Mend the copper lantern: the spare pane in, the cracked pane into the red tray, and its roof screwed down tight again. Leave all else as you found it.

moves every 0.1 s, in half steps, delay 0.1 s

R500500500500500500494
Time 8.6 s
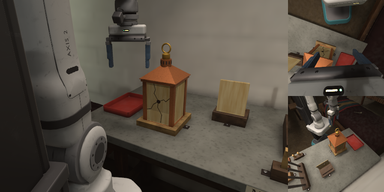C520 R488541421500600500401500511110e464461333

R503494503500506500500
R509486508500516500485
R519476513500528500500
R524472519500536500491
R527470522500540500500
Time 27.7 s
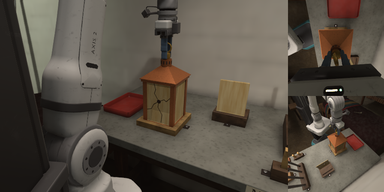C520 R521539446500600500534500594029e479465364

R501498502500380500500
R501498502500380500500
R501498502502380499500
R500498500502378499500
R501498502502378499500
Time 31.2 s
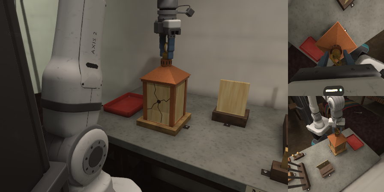C520 R521538446500600500521500402048e478465364

R500498500500620500500
R500500500500620500500
R500500500500622500500
R500500500500622500500
R500500500500620500500
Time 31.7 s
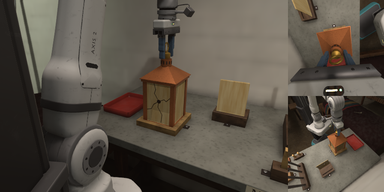C520 R521538446500600500426500433048e478465364

R500500500500620500500
R500500500500620500500
R500500500500622500500
R500500500501620502500
R500500500501620502500
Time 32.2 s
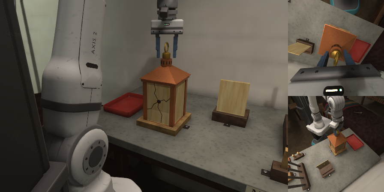C520 R521538446500600500402500521048e478465364

R500500500500620500500
R500500500500622500500
R500500500500622500500
R499500498500620500500
R500500500500620500500
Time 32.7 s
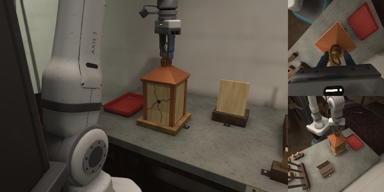C520 R521538446500600500469500595048e478465364

R500500500500620500500
R500500500501622502500
R500500500501620502500
R500500500500620500500
R500498500500620500500
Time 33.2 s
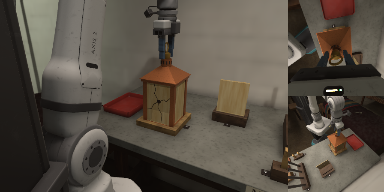C520 R521538446500600500566500575048e479465364

R500500500500614500500
R500500500500576500500
hold
hold
R499498498500500500460
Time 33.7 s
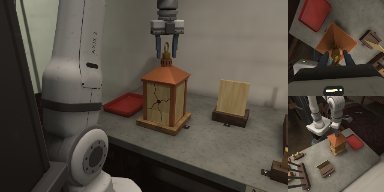C520 R521538446500600500598500520048e479465364

R500498500500500500460
R500500500500500500460
hold
R502500499500500500462
hold
R502498499500492500500
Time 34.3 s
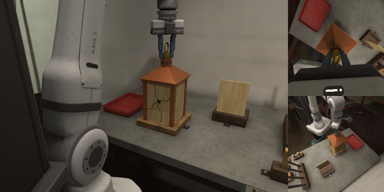C520 R521538446500600500598500520029e479465364

R500498500500454500500
R500498500500412500500
R502498499500388500500
R502498499502382499500
R502498499502382499500
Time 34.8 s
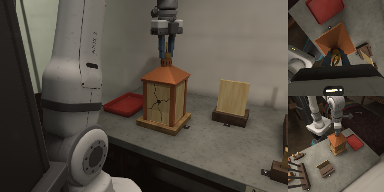C520 R520538446500600500577500564029e479465364

R502498499500382500500
R501498502500382500500
R503498500500382500500
R501498502500382500500
R501498502502382499500
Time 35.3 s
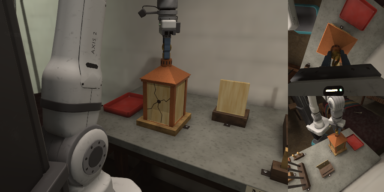C520 R520538446500600500476500597029e479465364

R501498502502380499500
R501498502502380499500
R501498502500382500500
R501498502500382500500
R500498503502382499500
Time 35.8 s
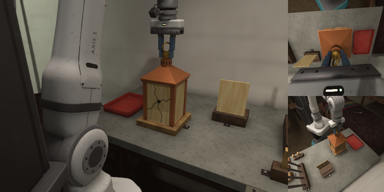C520 R521538446500600500404500530029e479465364

R498498501502382499500
R500498503500382500500
R500496503500382500500
R500496503500382500500
R498494501500380500500
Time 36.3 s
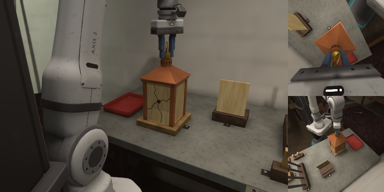C520 R521538446500600499418500442029e479465364

R498494501500380500500
R498492501500382500500
R500492500501382502500
R500490500501390502500
R499490498500426500500
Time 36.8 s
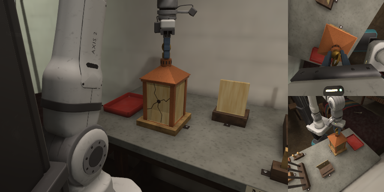C520 R521538446500600499507499400029e479465364

hold
R500500500500494500500
hold
hold
R503476497500504500500
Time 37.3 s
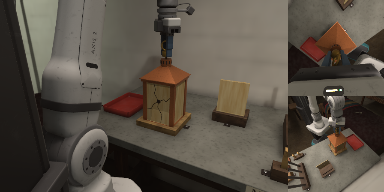C520 R521537446500600500539500408029e478465364

R509454495500508500500
R532456485500518500500
R558478476500526500500
R582512466500534500500
R589536463500540500500
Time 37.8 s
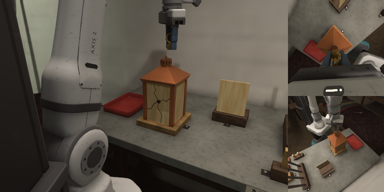C520 R529530443500600500526500403029e481465363

R588560464500542500500
R583572468499542498500
R573582471499542498500
R564590474499542498500
R554596477500540500500
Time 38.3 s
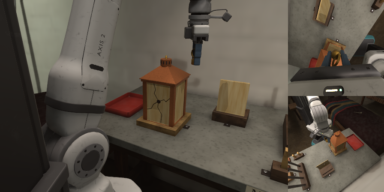C520 R548544435500600500493500400029e488467365

R547600481500540500500
R539604484502542499500
R534608487502542499500
R526610491500542500500
R520610493500540500500
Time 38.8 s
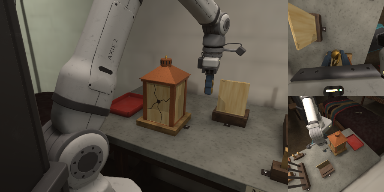C520 R559570430500600500458500409029e499472371

R515610495499540498500
R509606495499538498500
R506592498500530500500
R503572500502520499500
R500548500502510499500
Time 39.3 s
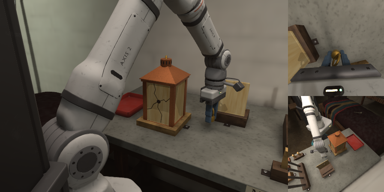C520 R563597429500600500431499428029e509480379

R500534500
R500518500
hold
hold
R500502500500500500517
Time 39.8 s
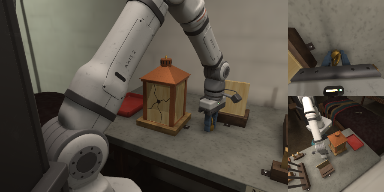C520 R563605429500600500428500431029e512483381

hold
hold
hold
hold
hold
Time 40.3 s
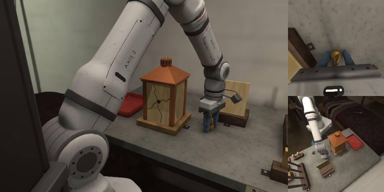C520 R563605429500600500428500431046e512484382

R499486498
R499462498
R500438500
R500426500
R497416500500498500503
R494406502500496500500
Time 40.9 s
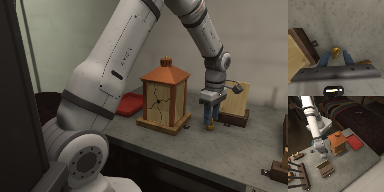C520 R563595429500600500428500431046e508479378

R488396505500494500507
R482394507498492501500
R472392511498492501504
R464396513500492500500
R453400516500494500503
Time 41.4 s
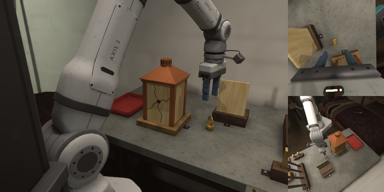C520 R559570430500600500432500427057e498472371

R445406521500494500500
R437412525498494501500
R430418529501492502500
R424426531501492502500
R417436535500492500500
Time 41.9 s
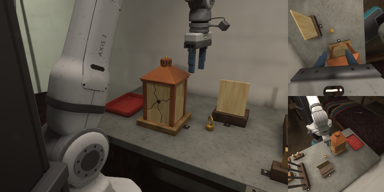C520 R543545437500600500437500423060e485466364

R414446535498494501503
R414458535498494501500
R427476529501494502500
R447500522
R471524512
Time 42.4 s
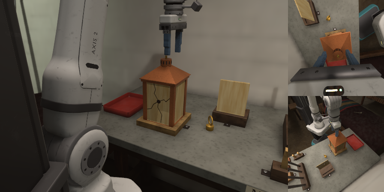C520 R523534445500600500441500419063e479465363

R487544506
R496550501
R500542500
R503526500
hold
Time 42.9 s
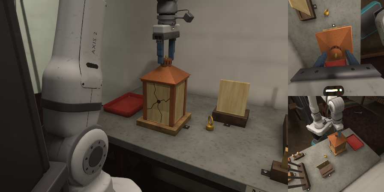C520 R520544446500600500441500419063e479465365

hold
hold
R499500498500500500460
R499500498500500500460
R500500500500500500460
R500498500500500500460
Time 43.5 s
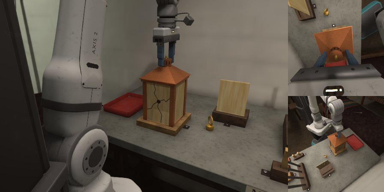C520 R521544446500600500441500419057e479465364

R500500500500500500460
R500500500500500500460
R500500500500498500490
R500500500500500500490
R500500500500500500490
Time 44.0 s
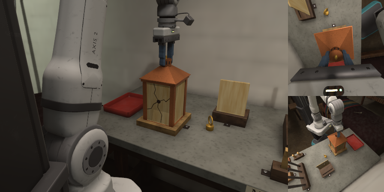C520 R521544446500600500441500419041e479465365

hold
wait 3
R500470500
R500440500
R500412500
R499406498
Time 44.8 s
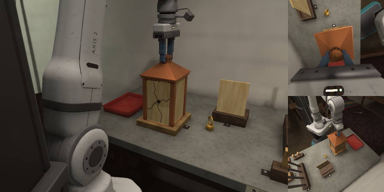C520 R521539446500600500441500419041e478465364

R502404499
R507410496
R528430486
R550454472
R572482451
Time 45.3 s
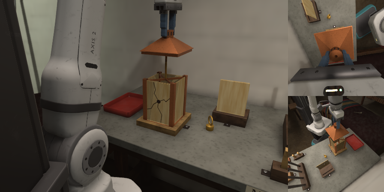C520 R523517445500600500442500419041e479465363

R582502432
R582524421
R578538419499500498500
R571556423
R563566427
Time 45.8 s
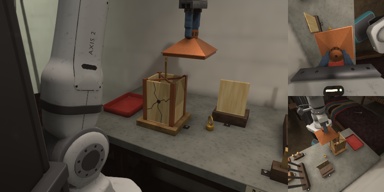C520 R542519429500600501441500419041e482464357

R553578430
R546586434
R537596442
R531600447
R522606455
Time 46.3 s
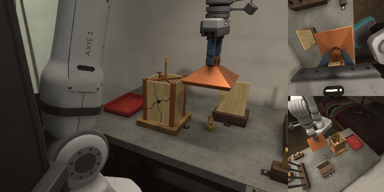C520 R555539412500600500441500419041e484464353

R514608461
R507612468
R501614473
R494612478
R493608485
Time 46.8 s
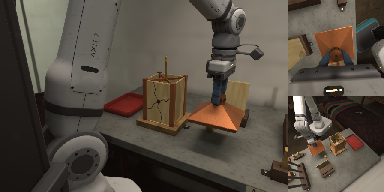C520 R558570402500600500441500419041e492466356

R496590493
R497572497
R500548500
R500532500
R501514502
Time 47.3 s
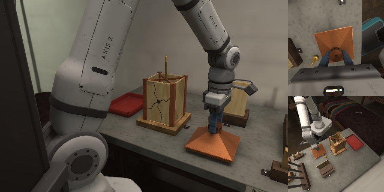C520 R557590400500600500441500419041e499469361

hold
hold
R499504498500500500515
hold
hold
